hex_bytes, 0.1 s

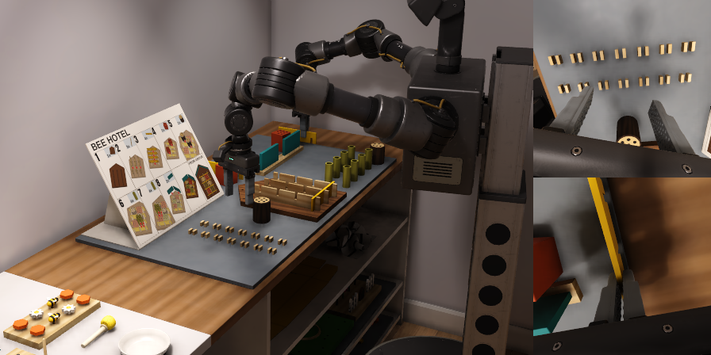R 137 883 2682, 0 100 0, 48 0 88, 5. L -69 797 1907, 0 100 0, -68 0 73, 68. Base. Camera 1681, 0 36 93, 100 0 0

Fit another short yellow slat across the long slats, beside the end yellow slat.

7EF7E36F77FF7FF7E4FFC800800800800800800611800800800
